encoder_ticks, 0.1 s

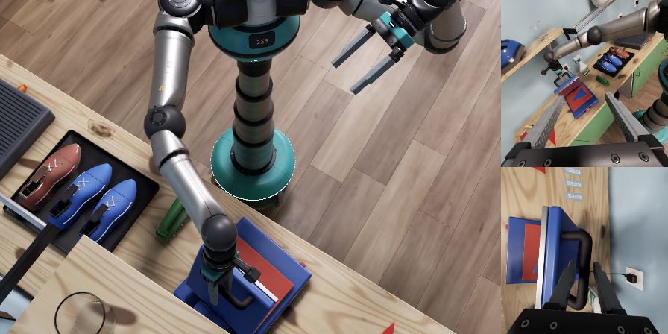R joints 85 23 -77 44 -115 76 -16, 643 -222 1175, 36 -11 -92, 56 -77 31, 34. L joints 63 55 -4 124 -63 94 -20, 304 125 1450, 28 -77 -57, -94 -11 -31, 80. Torso joints 450. Camera 804 -188 2329, -36 8 -93, 21 98 0
3014,2305,1166,2551,742,2916,1863,34,2768,2670,1997,3456,1334,3119,1824,80,450

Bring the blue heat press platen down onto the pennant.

3014,2304,1166,2550,742,2916,1863,0,2768,2670,1997,3456,1334,3119,1824,80,450
